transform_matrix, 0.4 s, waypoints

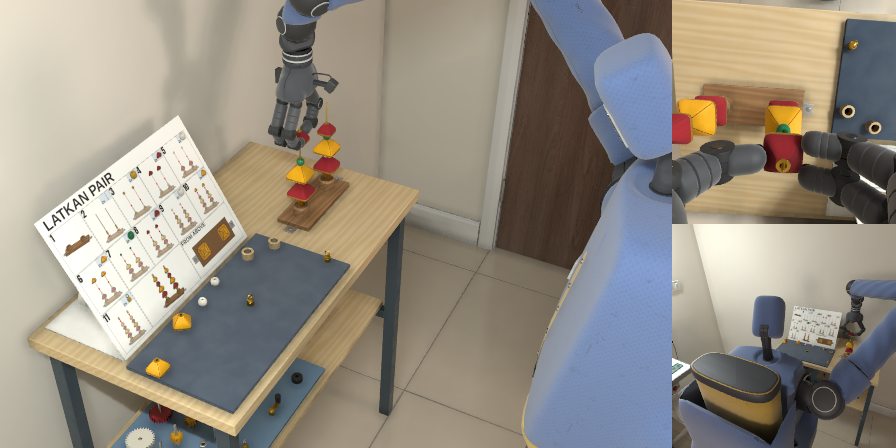R 790 -215 966, 0 0 -100, 0 100 0, 26, tips 0 -26 159, 15 23 160, -15 23 160. Base. Camera -3 1176 1945, 36 -71 -60, -89 -46 1
matrix: -1.000 0.001 -0.001 0.790 0.001 1.000 0.003 -0.215 0.001 0.003 -1.000 0.966; gripper: 0.026; thumb: 0.000 -0.026 0.159; index: 0.015 0.023 0.160; middle: -0.015 0.023 0.160
base: 0.000 0.000 0.000

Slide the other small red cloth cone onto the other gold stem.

matrix: -1.000 0.001 -0.001 0.791 0.001 1.000 0.003 -0.215 0.001 0.003 -1.000 0.926; gripper: 0.011; thumb: 0.000 -0.023 0.158; index: 0.015 0.021 0.160; middle: -0.015 0.019 0.159
